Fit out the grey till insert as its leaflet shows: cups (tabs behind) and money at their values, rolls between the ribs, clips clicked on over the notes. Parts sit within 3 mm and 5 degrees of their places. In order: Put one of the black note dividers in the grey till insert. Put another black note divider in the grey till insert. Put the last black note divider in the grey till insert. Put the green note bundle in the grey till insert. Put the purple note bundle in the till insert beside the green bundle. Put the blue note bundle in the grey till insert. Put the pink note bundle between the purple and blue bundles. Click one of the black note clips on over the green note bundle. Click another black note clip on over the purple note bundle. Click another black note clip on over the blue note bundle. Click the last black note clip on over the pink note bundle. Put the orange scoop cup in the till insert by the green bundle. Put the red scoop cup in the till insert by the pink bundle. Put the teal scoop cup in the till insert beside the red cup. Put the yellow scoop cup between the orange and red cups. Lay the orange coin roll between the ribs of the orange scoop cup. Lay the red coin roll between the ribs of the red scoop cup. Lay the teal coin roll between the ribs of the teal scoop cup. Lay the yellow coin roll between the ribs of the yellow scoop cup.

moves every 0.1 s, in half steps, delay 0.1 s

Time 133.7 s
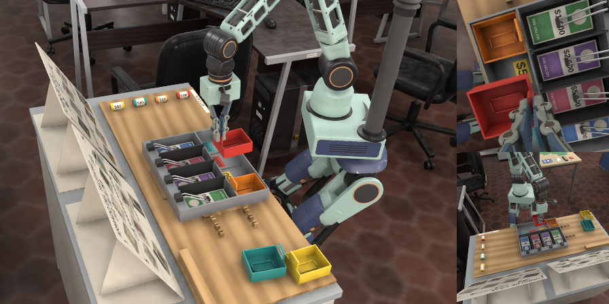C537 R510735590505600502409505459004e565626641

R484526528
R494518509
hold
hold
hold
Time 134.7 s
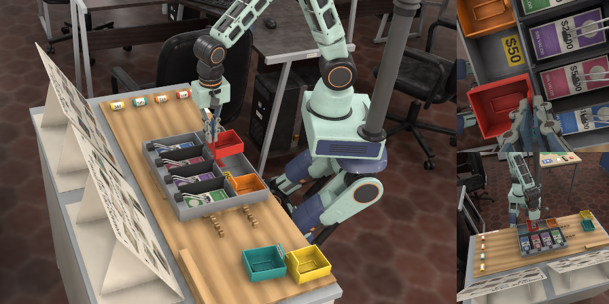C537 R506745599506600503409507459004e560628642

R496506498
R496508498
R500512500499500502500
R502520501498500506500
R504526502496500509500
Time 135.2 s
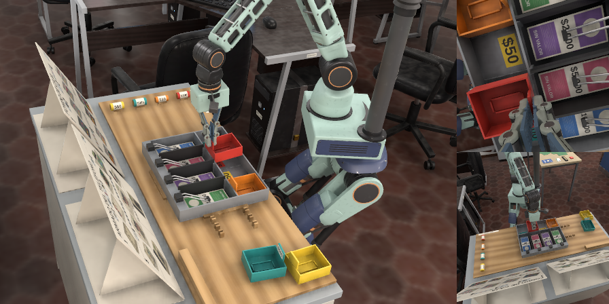C537 R505748599506600503409506459004e558629642

R504528502497500507500
R504524502498500506500
R502518501
R502510501
hold
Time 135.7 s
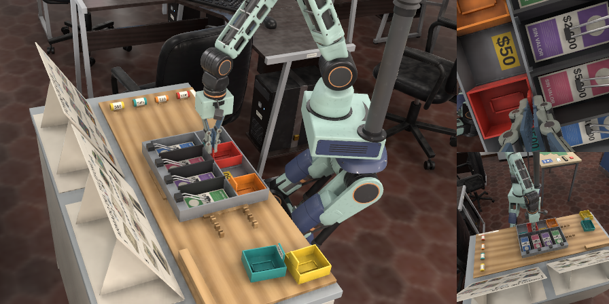C537 R506754599500600500409500459004e559629642

hold
R500502500500500500510
R500502500500500500509
R500500500
hold
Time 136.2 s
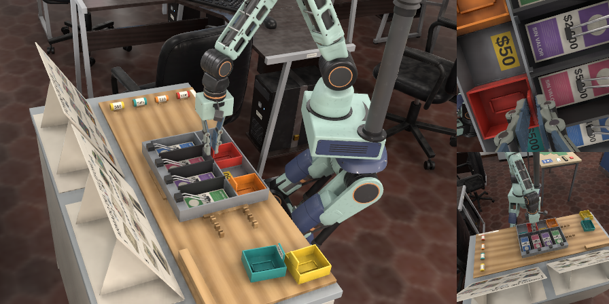C537 R506755599500600500409500459015e558629642

R500496500
R500486500
R502470496
R510452480
R521444459500502500503
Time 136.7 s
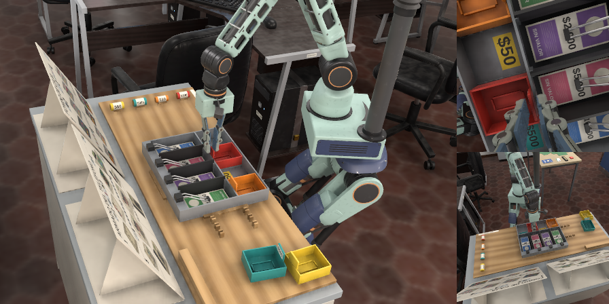C537 R506752599499600500409500459015e561628642

R531460429500504500503
R541488409500504500500
R545502400500504500500
R547502400500504500500e480514464
R547504400501504498500e478518459
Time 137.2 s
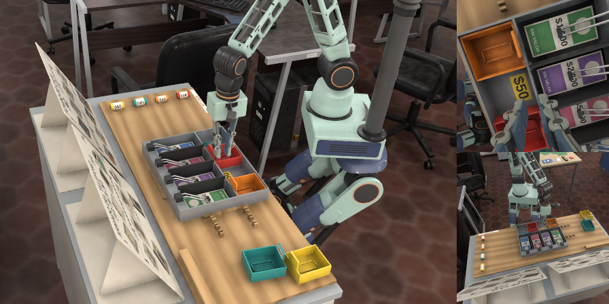C537 R515744579499600500408499462018e564627636

R548504399499504497500e481520451
R547504400498504499500
R548504399497504501500
R548504399500504500500
R545504400500504500500
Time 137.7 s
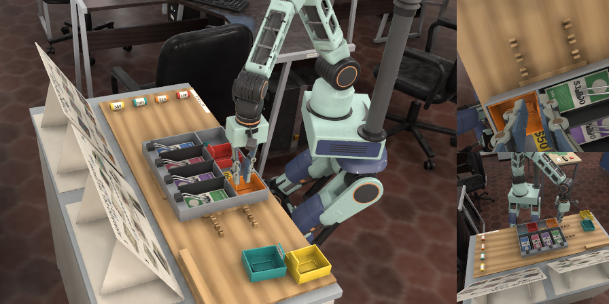C537 R528745552499600501406499466018e559633622

R544504401498504499500
R546504402498504499500
R547504400497504501500
R545504400497504501500
R544504401498504499500
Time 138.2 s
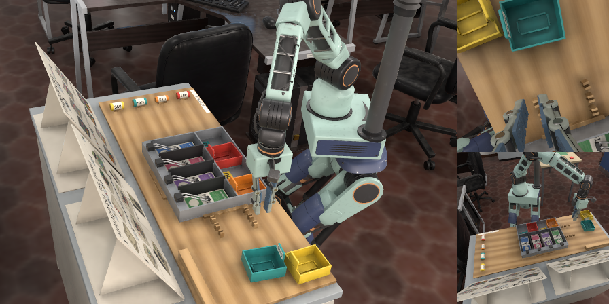C537 R541746524499600501405500469018e558643602

R542504407
R535504426499502502500
R524502451499502502500
R512500477
hold
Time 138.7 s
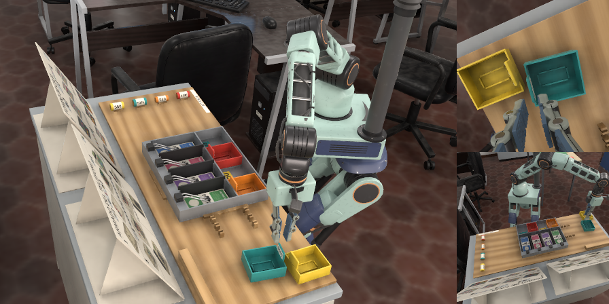C537 R551746502499600501404500472018e562655585

hold
R499514497
R497530497497500501500
R497540497
R500538500
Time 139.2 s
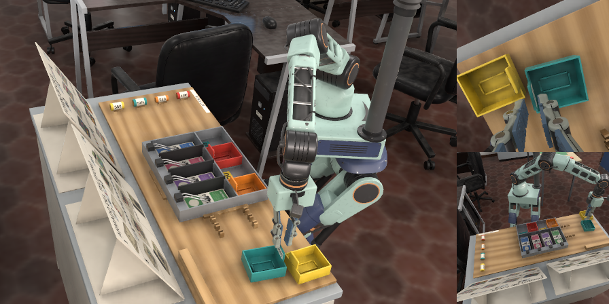C537 R551750501499600500404499472018e562656584

R500528500
R500512500
hold
hold
R500500500500500500482
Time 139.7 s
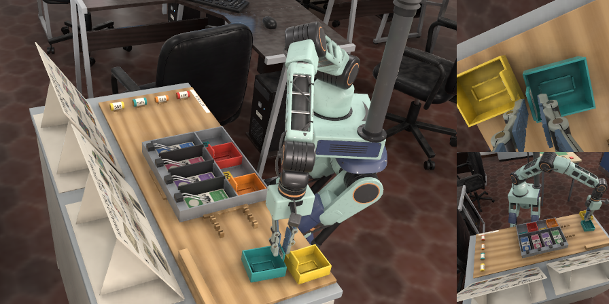C537 R550755501499600500404499472018e561658583

hold
hold
hold
hold
hold
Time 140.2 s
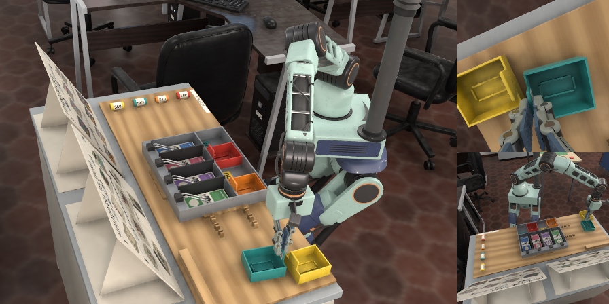C537 R550755501499600500404499472004e561658584

hold
hold
R500482500
R500462500
R499432502500504500500
R495414511500510500500
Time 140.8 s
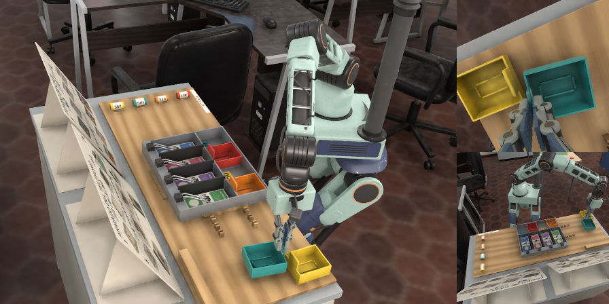C537 R550750501499600500404499472004e562657584

R482424538500528500500
R469448565500548500500
R462476577500558500500
R461490586502564501500
R461498586502564501500
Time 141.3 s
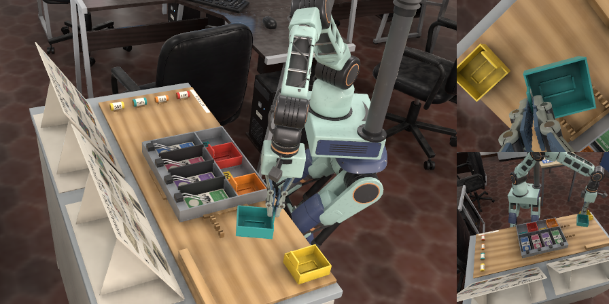C537 R544735515498600499401498510004e564644597

R458498587502564501500
R461498586502564501500
R461498586504564502500
R462498584504562502500
R459498585502564501500
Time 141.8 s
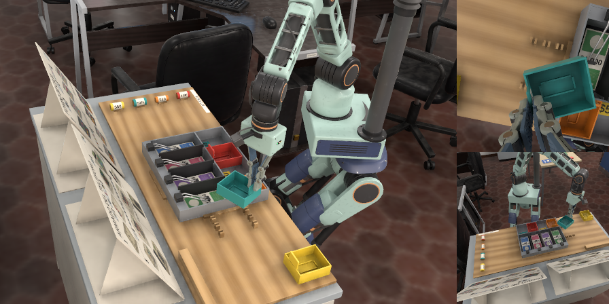C537 R533735539497600501425497566004e568633611

R459498585502564501500
R461498586502564501500
R460500587502564501500
R458498587504564502500
R459498585504564500500
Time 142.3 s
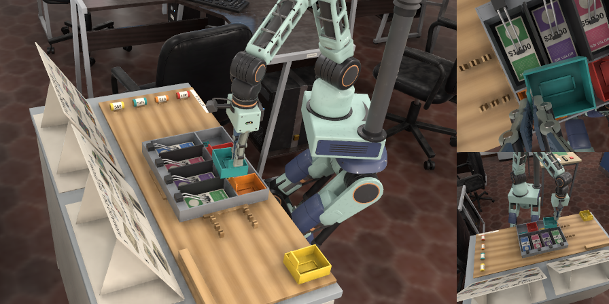C537 R522735563498600503478497597004e572627622

R462498584503562499500
R459500585502564501500
R458500587502564501500
R461498586503564499500
R461498586503564499500
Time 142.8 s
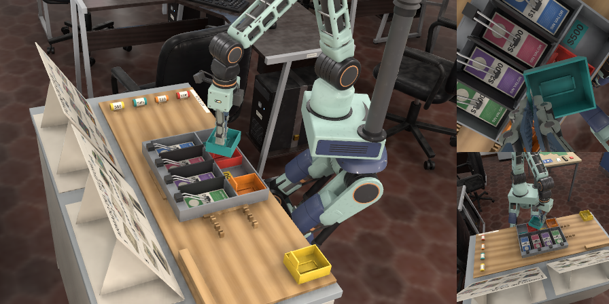C537 R511734586501600504538496593004e573625628

R460498587503564499500
R459500585503564499500
R460504583502562501500
R464510578502558501500
R475520557502542501500
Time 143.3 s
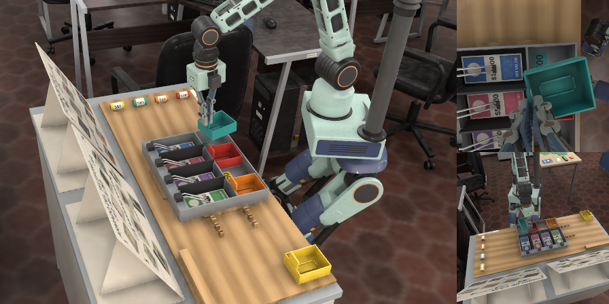C537 R501735610505600503584494554004e571625633

R486526529502522501500
R496520509
R499506502500502500500
hold
hold
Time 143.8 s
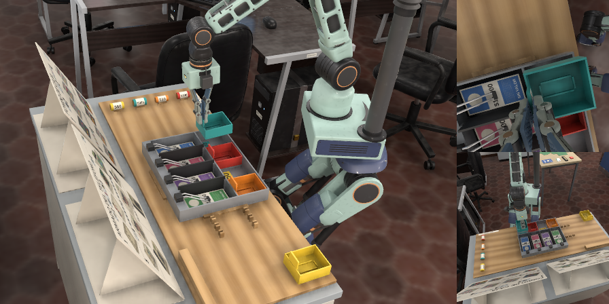C537 R498739616505600503591494540004e568626633

R499518502503500499500
R501536503503500497500
R502534501
R500520500
R498510499
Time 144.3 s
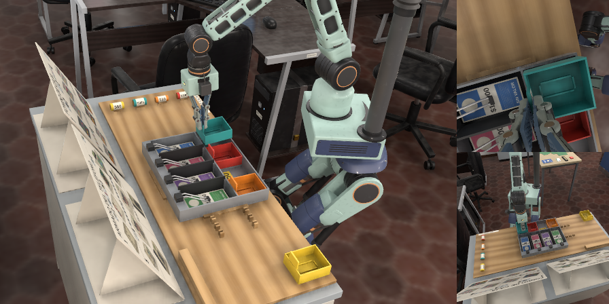C537 R498745616507600504591492540004e565628632

R496506498
R498508499
R500514500499500502500
R502522501498500506500
R504526502497500507500
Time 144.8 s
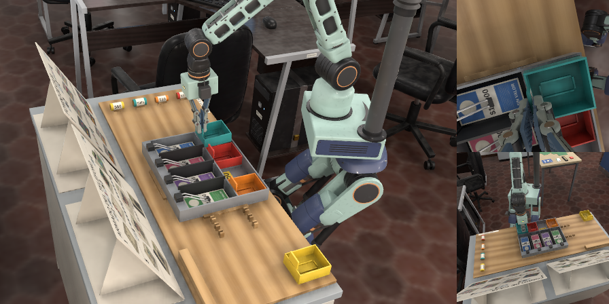C537 R498748616506600504591493540004e563628631

R504526502497500507500
R504524502498500506500
R502518501498500504500
R502510501
hold
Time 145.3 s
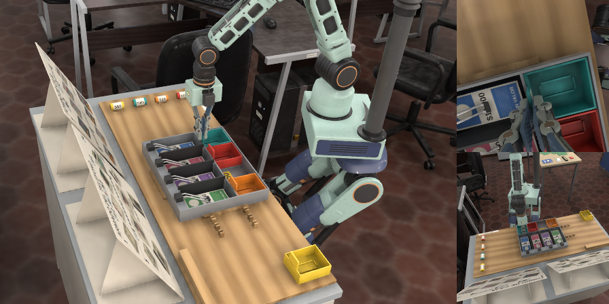C537 R498754616500600501591499541004e563628632

hold
R500502500501500498510
R500502500501500498509
hold
R500500500
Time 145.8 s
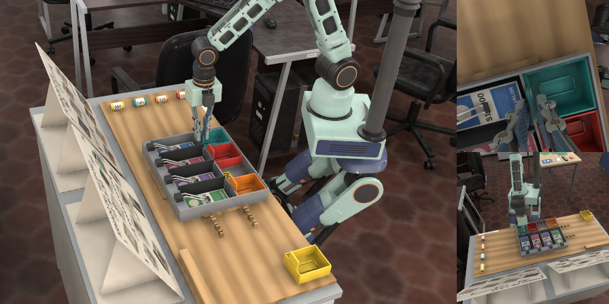C537 R498755616501600501591499540015e563628632

R500492500
R500478500
R504460491
R515446474
R526450448500500500503
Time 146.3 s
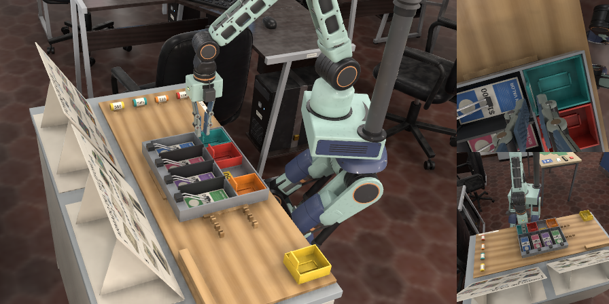C537 R499749615501600501592499540015e566627632

R537474424
R543496410
R547502405
R547502405
R547502407
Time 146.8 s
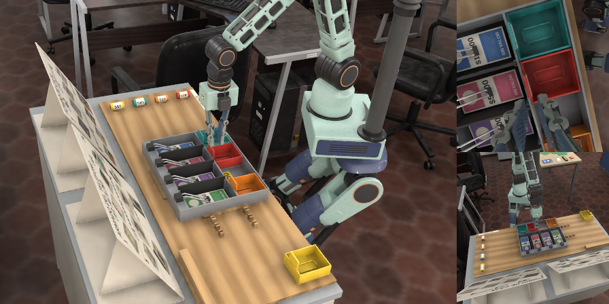C537 R510744593501600501592499540018e573625629

R547504405
R547504407
R547502405
R549502406
R547502407497500501500
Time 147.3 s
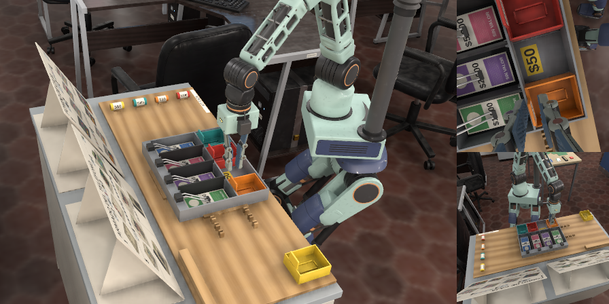C537 R523744566501600502592499540018e574627619

R547502407
R547502405
R547504407
R544504408
R547502407
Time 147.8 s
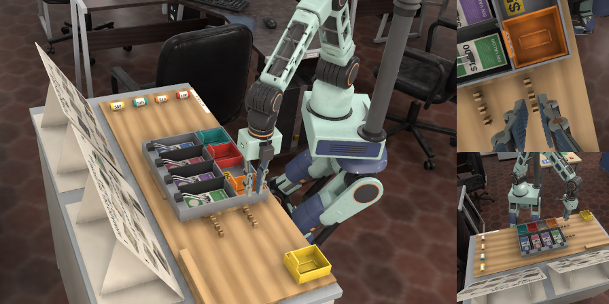C537 R536745541500600501592499540018e575632607

R548502403
R547504407e502536447
R546504409e502540447
R547502407
R547502405
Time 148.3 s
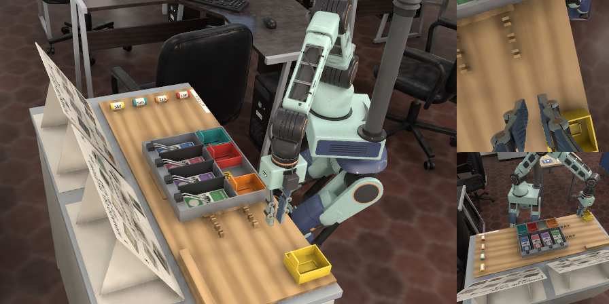C537 R548745515500600501592499540018e576642592

R543504410
R536504426
R529502445
R515500467
R505500487
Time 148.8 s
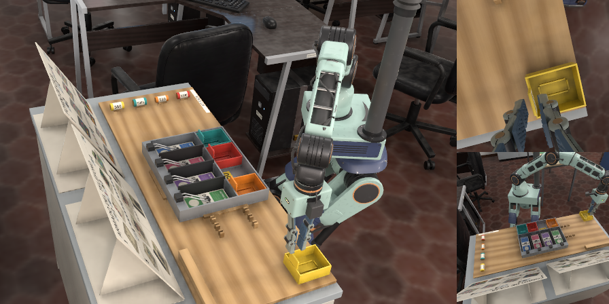C537 R558746494500600501592500540018e579656577

hold
R500500500
hold
R498508499
R498522499
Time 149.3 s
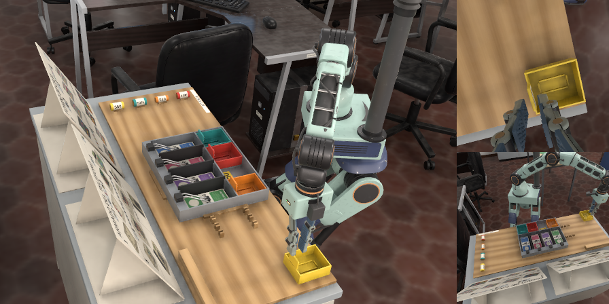C537 R559746493500600500592500540018e579657576

R498536499
R498542499
R500534500
R500518500497500501500
R500506500
